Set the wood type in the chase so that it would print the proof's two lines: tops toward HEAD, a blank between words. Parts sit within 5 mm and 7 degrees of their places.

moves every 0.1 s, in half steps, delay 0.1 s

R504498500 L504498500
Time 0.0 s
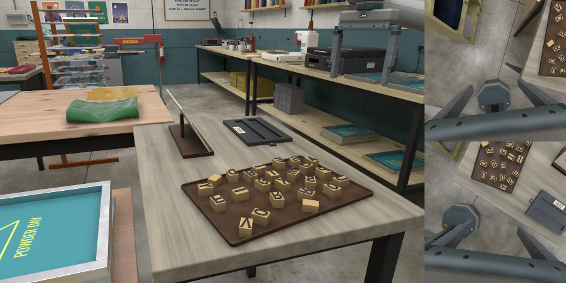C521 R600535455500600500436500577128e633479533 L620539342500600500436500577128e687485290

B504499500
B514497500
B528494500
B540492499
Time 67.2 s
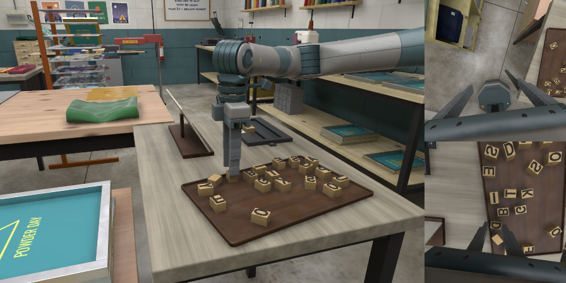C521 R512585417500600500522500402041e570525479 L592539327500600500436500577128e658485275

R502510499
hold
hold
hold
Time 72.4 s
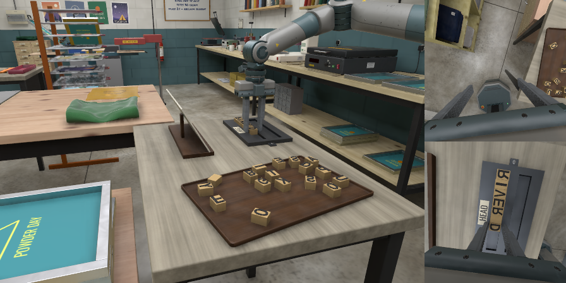C521 R537587502500600500596500528041e614489525 L592539327500600500436500577128e658485275

R502498499
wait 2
R502476499
R505458496500502500500e506504504
R512452482500512500500e508496503
R523460460500524500500e508496503
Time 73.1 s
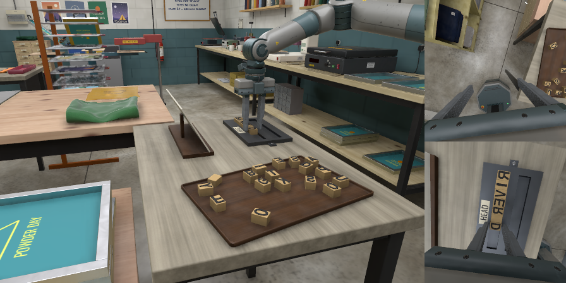C521 R537583501500600500596500527041e615488526 L592539327500600500437500577128e658486275

R535468432500542500500
R546474407500556500500
R555478387500568500500
R561482375500576500500
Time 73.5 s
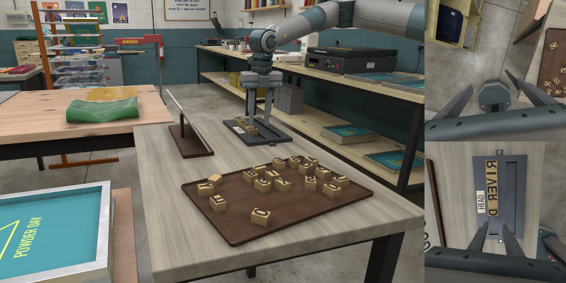C521 R543577489500600500600500500041e616486526 L592539327500600500436500577128e658485275

R565488369500582500500e474516489
R566492367499584498500
R565498368497582499500
R563504370497580499500
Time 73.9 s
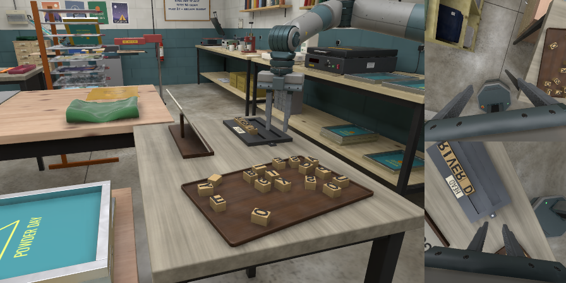C521 R553575469500600501591501458041e613488525 L592539327500600500436500577128e658485275

R562510377498578501500
R558514383498574501500
R550518402500562500500
R539520426499546498500
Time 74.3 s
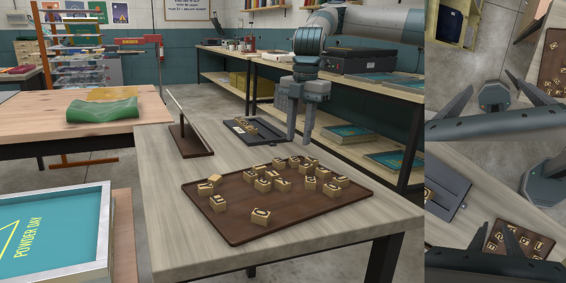C521 R563577446499600501561501421041e603495520 L592539327500600500436500577128e658485275

R523516456499530498500
R513506479
R506500493
hold
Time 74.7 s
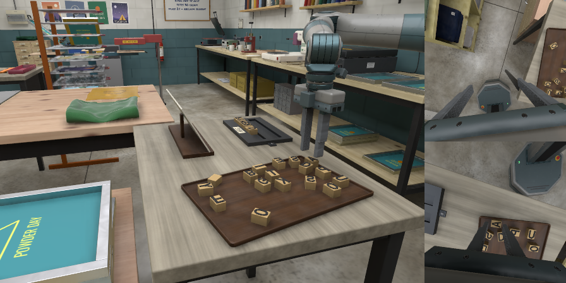C521 R568580436500600501542500409041e596501515 L592539327500600500437500577128e658485275

hold
R502500499
R502512499
R502524499
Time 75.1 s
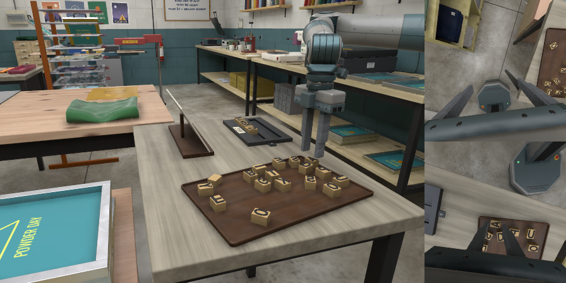C521 R568581436500600500542500409041e596501515 L592539327500600500436500577128e658485275

R503528501
R503526501
R503518501
R502510499
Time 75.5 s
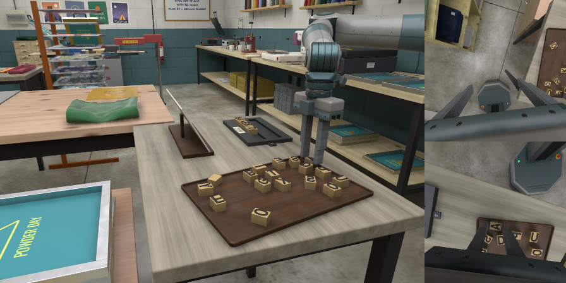C521 R568586436501600500542500409041e596502515 L592539327500600500436500577128e658485275

hold
hold
hold
R504498500500498500460
hold
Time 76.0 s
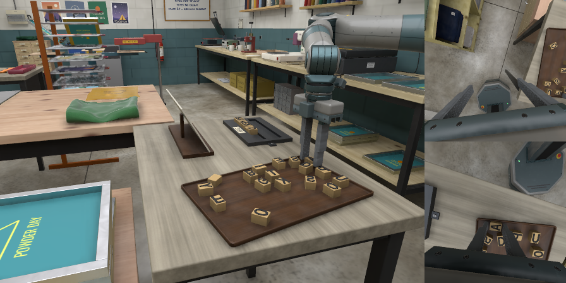C521 R568587436500600500542500409031e596502514 L592539327500600500436500577128e658485275

hold
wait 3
R503486501
R503470501
R502454499
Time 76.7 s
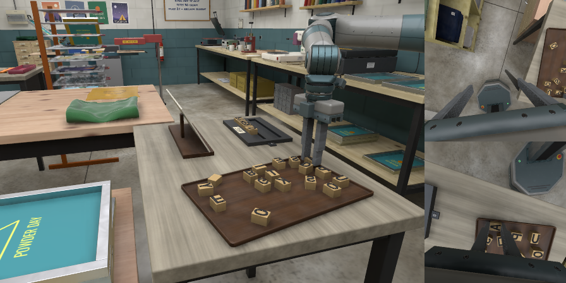C521 R568586436501600500543500410031e596502515 L592539327500600500436500577128e658485275

R501448502499498503500
R493454520499486503500
R480464545499470503500
R464472575500450504500e550460532
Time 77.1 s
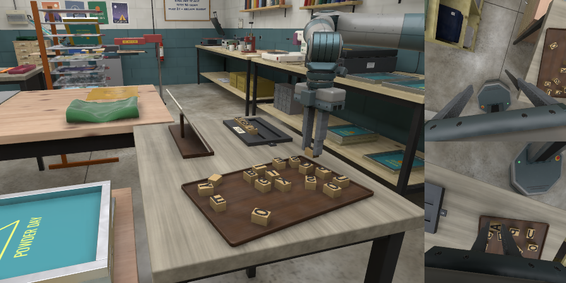C521 R567578438499600500547500412031e600498517 L592539327500600500437500577128e658485275

R452478600500434506500
R446484615501422508500
R442488623501416508500
R441494626504414509500
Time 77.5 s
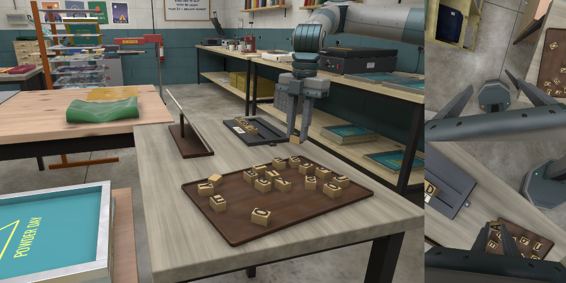C521 R558575456497600499578502438031e612488524 L592539327500600500437500577128e658485275

R439500626505414511500
R441506624505414511500
R441514624506416510500e527498513
R443518619506418510500
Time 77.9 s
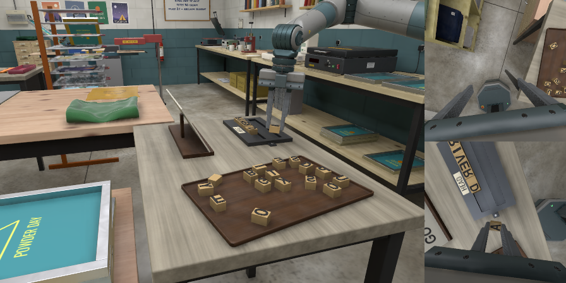C521 R547575478492600497599508486031e620483528 L592539327500600500436500577128e658485275

R455522596507434508500
R468520569507452506500
R485512537504472505500
R495504515
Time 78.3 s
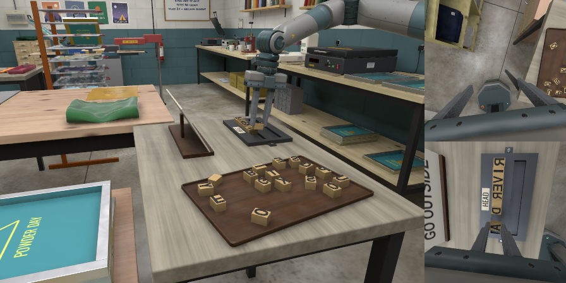C521 R539579493489599496597511521031e621485528 L592539327500600500436500577128e658485275

hold
hold
hold
R502508499500502500500
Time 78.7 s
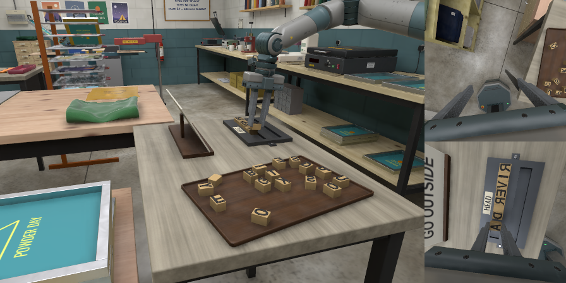C521 R538580495488599497595512527031e621485528 L592539327500600500436500577128e658485275

R502518499
R503524501
R503520501
R505512502
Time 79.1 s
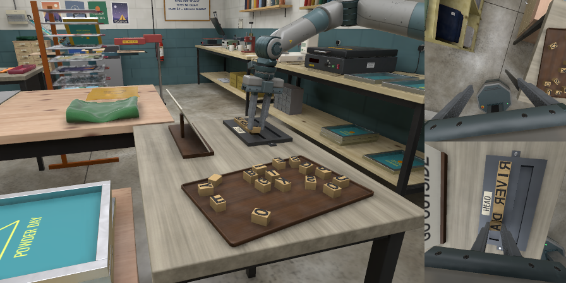C521 R538584495488599497596512526031e620485528 L592539327500600500436500577128e658485275

R509506501
R509502501503500492500
R504502500504500483500
R502506504504500479500
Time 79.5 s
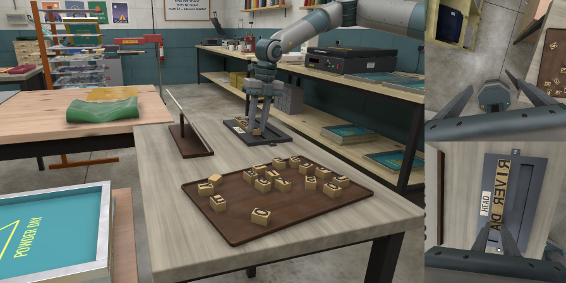C521 R539585496490599498596510527031e620486528 L592539327500600500436500577128e658485275

R500508504504500483500
R500506504503500492500
R502502504503500497510
hold
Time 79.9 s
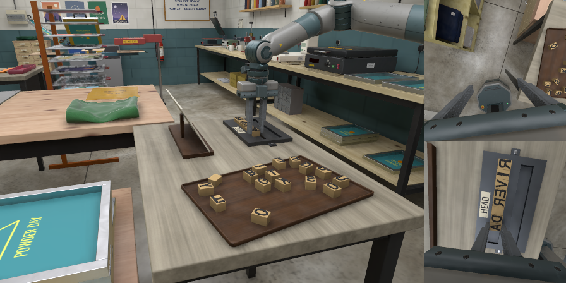C521 R538586496500600500596500527036e613489525 L592539327500600500437500577128e658485275

R501500502500500500500
hold
hold
hold
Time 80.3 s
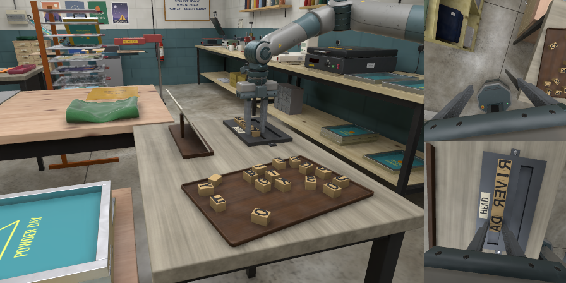C521 R538587497500600500596500527041e613489525 L592539327500600500436500577128e658485275

hold
R504476498
R503458497500502500500
R498454484500516500500
R493466466500532500500
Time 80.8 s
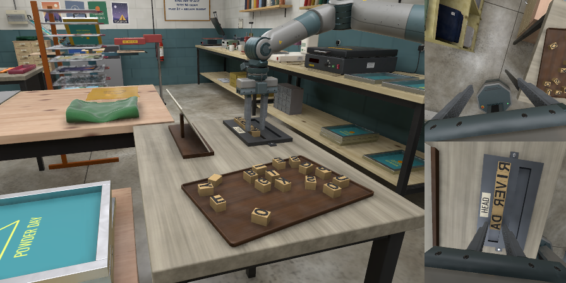C521 R538582496500600500597500524041e614488526 L592539327500600500436500577128e658485275

R482476440500552500500e468522485
R474480420500570500500e457536481
R468482401500588500500
R463482390500602500500
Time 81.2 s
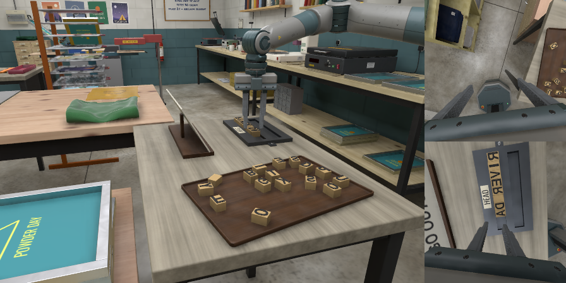C521 R533578483500600500599500485041e607493522 L592539327500600500436500577128e658485275

R461486384500608500500
R458486383500610500500
R457490384501610502500
R454490383501610502500
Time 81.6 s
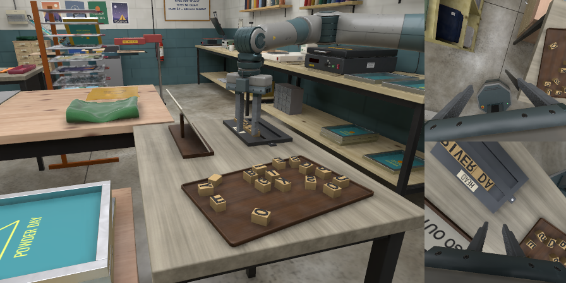C521 R526576462500600500568500427041e594504513 L592539327500600500436500577128e658485275

R454494383501610502500
R452494383500610500500
R453498385500610500500e425558401
R450500384501610502500e429548395
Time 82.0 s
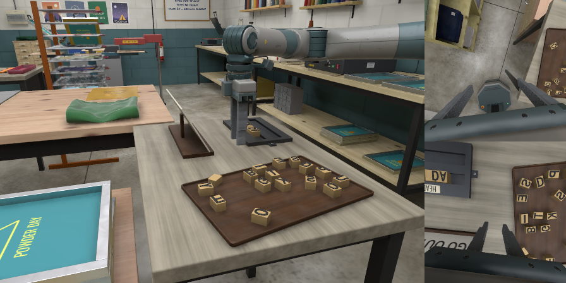C521 R518575444501600500515500401041e583513502 L592539327500600500437500577128e658485275

R448500385501610502500
R448502385501610502500
R447506388501610502500
R448510389501610502500
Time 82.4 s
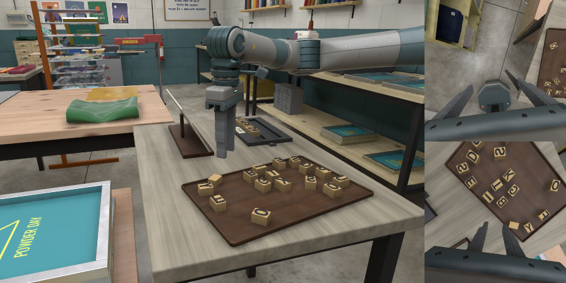C521 R508576423501600500449500414041e571521483 L592539327500600500436500577128e658485275

R449512398501602502500
R456512408501592502500
R465512430501570502500
R476512452501550502500
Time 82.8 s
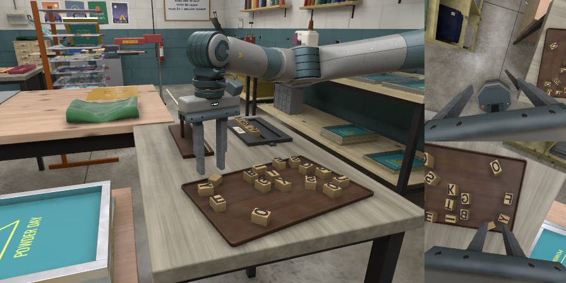C521 R498579404501600500407501463041e563526458 L592539327500600500436500577128e658485275

R488508475499526503500
R498502490499512503500
hold
hold
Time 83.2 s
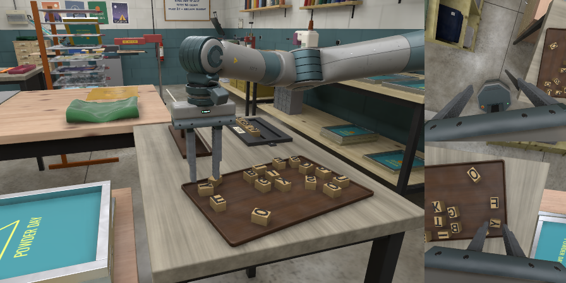C521 R497580401500600500403500475041e562526454 L592539327500600500437500577128e658485275

hold
R502510499
R502524499
R503530501
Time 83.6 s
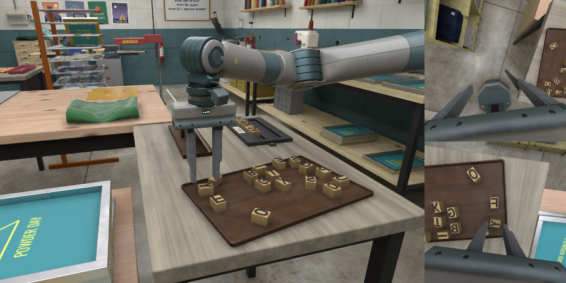C521 R496582401500600500403500475041e562527454 L592539327500600500436500577128e658485275

R504526500
R504516500
R503510501
hold
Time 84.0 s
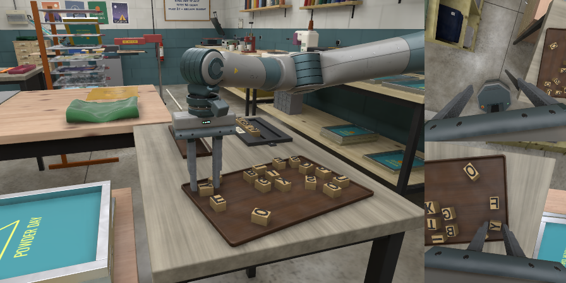C521 R497586401500600500403500475041e563529454 L592539327500600500436500577128e658485275

hold
hold
R504496498500500500460
hold
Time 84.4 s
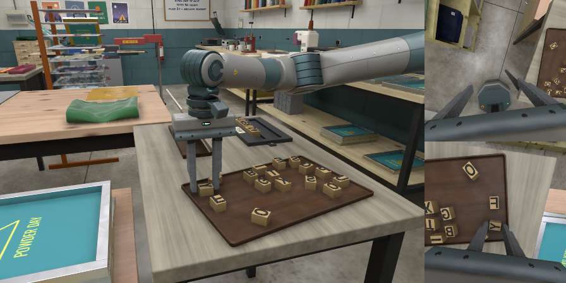C521 R496587401500600500403500475031e563529455 L592539327500600500436500577128e658485275

hold
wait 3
R503484501
R504470500
R504454500
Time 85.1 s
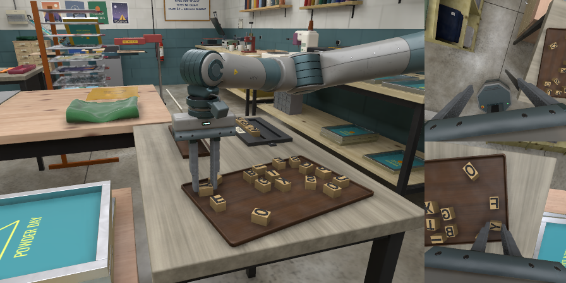C521 R496586401500600500403500475031e562528454 L592539327500600500436500577128e658485275

R505448502501496502500
R510454513501484502500
R518468529501468502500
R528478553501448502500
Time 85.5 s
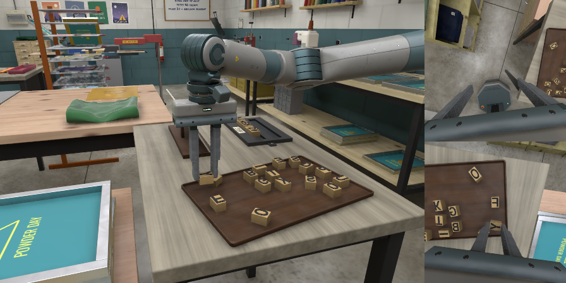C521 R497579401499600500404499472031e562526456 L592539327500600500437500577128e658485275

R537482574501430502500
R545484589501412502500
R552486600501400502500
R555488603501392502500
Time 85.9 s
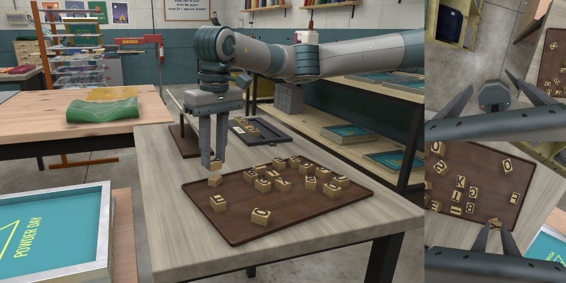C521 R503575415497600500428498431031e568523475 L592539327500600500437500577128e658485275

R556490605502390504500
R557492606502390504500
R557494606504390505500
R557496606504390505500
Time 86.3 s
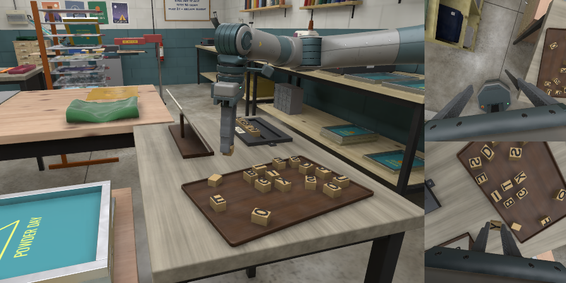C521 R513574434495600499487498401031e579516496 L592539327500600500436500577128e659485275

R557498606506390504500
R555498607506390504500
R554500605506390504500
R555502607507390506500
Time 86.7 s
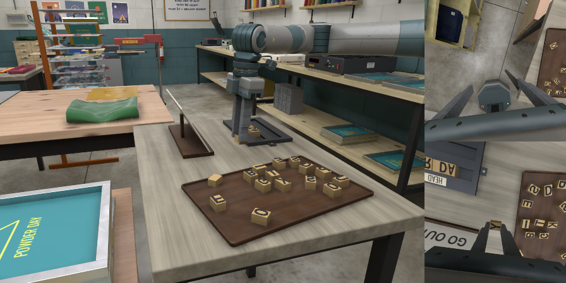C521 R522574453493600498553502415031e593504513 L592539327500600500436500577128e658485275

R557506606509390505500
R557508606509390507500e585434554
R556510605509392507500
R551512598509400505500
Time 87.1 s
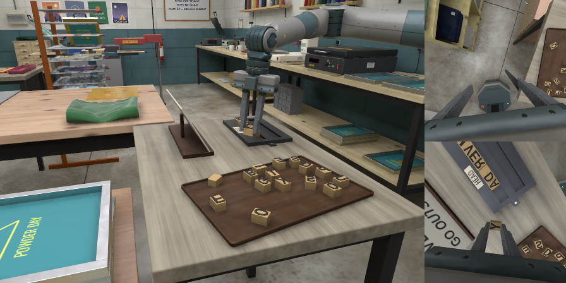C521 R532576473490599498594509467031e609491523 L592539327500600500436500577128e659485275

R545514589509410505500
R536514567508430503500
R526512548506450504500
R514506524505472502500
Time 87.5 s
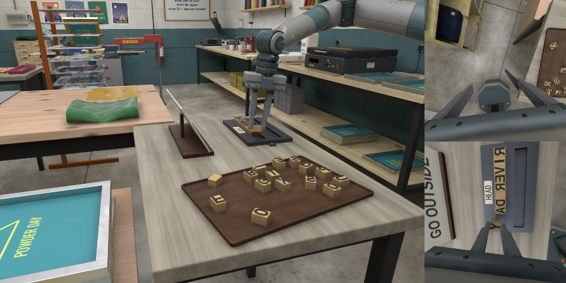C521 R539579487488599496598512519031e619485528 L592539327500600500436500577128e658485275

hold
R503498503
R503498501500500500500
hold
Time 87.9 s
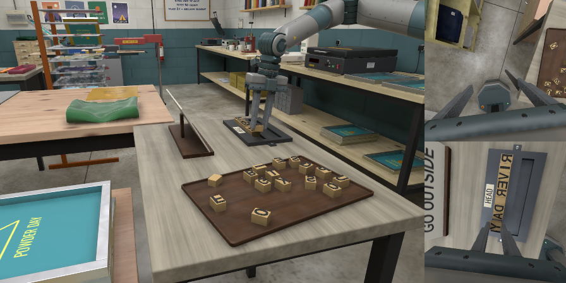C521 R540580490488599497595512527031e620484528 L592539327500600500436500577128e658485275

R504498498
R504508498
R503518497
R504522498
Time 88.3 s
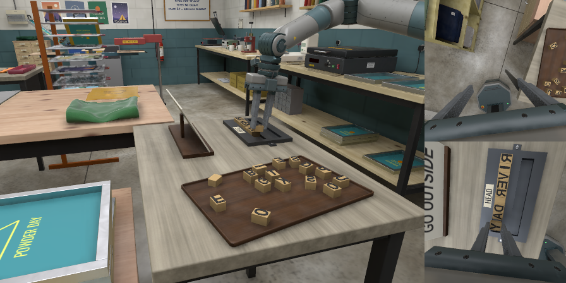C521 R540581490488599497596512527031e620484528 L592539327500600500437500577128e658485275

R502520499
R507512501
R509506501499502498500
R509502501501500491500
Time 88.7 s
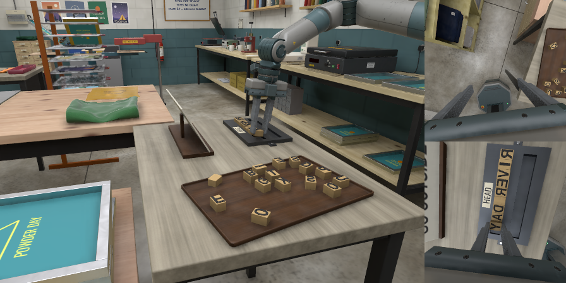C521 R540585490488599497596512527031e619485527 L592539327500600500437500577128e658485275

R504502500504500483500
R501506502505500481500
R500508504507502484500
R500508504503500492500
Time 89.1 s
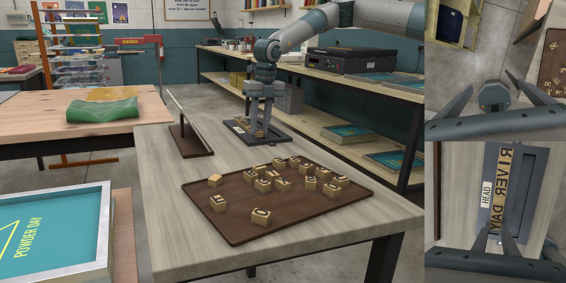C521 R540586490497600499596503527031e614488525 L592539327500600500436500577128e658485275

R500502504501500497510
R501500502500500500508
R503498501
hold
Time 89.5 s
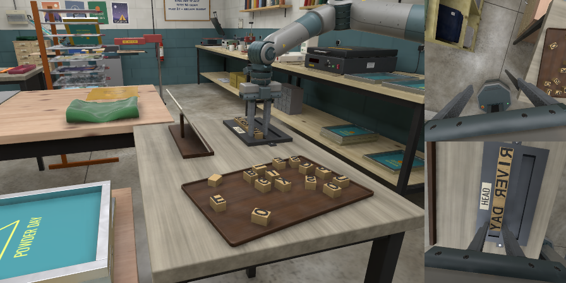C521 R540586491500600500596500526039e613488525 L592539327500600500437500577128e658485275

hold
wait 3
R502476499
R503458497500498500500
R500454478500486500500e498510501
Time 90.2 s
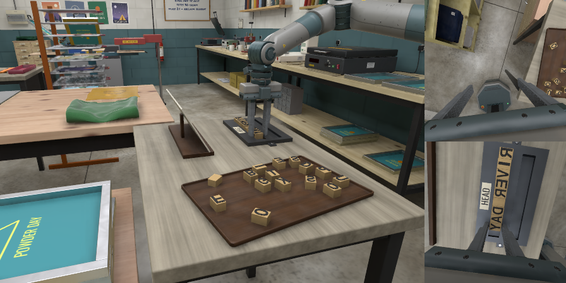C521 R540585491500600500596500526039e613488525 L592539327500600500436500577128e658485275

R499464455500472500500e485520495
R493472425500454500500
R491476400500438500500
R490478375500422500500
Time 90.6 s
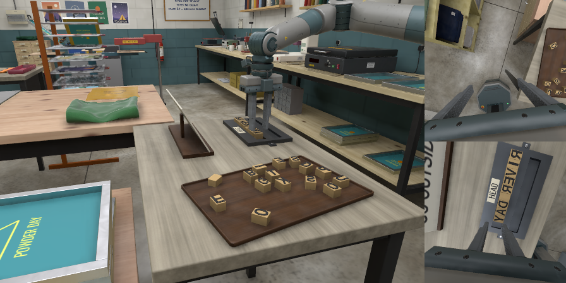C521 R539579482500600500589500545039e609491523 L592539327500600500436500577128e658485275

R487480358500412500500
R486484350500406500500
R486490346500404500500
R487494347500404500500
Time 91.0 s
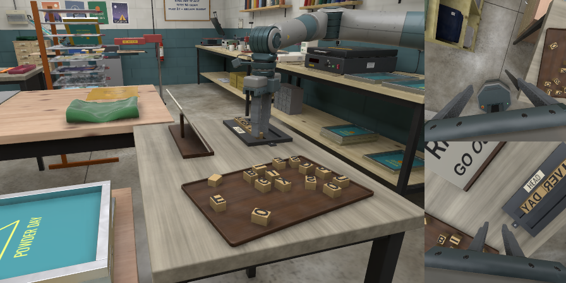C521 R537576460500600500559500580039e599499517 L592539327500600500436500577128e658485275

R487498347500404500500
R487504347500406500500
R485508348500406500500
R487512358500412500500e426558388
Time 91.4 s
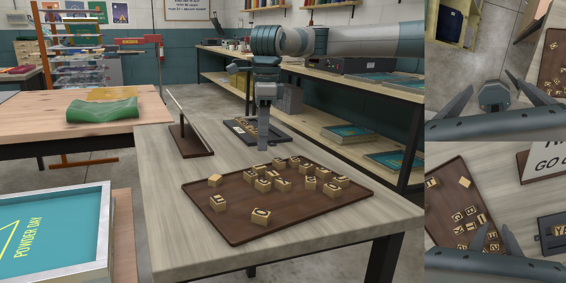C521 R533576429500600500496500600039e580517497 L592539327500600500437500577128e658485275

R489514373498420501500
R493516403499440503500
R496516432499458503500
R499510466501478502500
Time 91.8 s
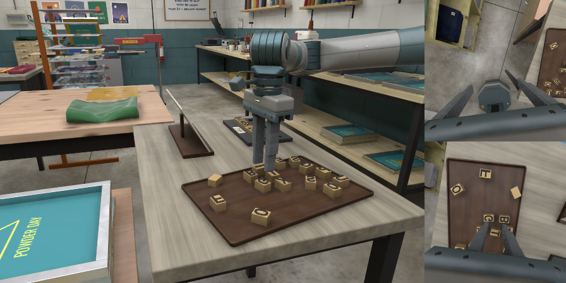C521 R531579408500600500452500588039e571523481 L592539327500600500436500577128e658485275

R501504487500490500500
hold
hold
hold
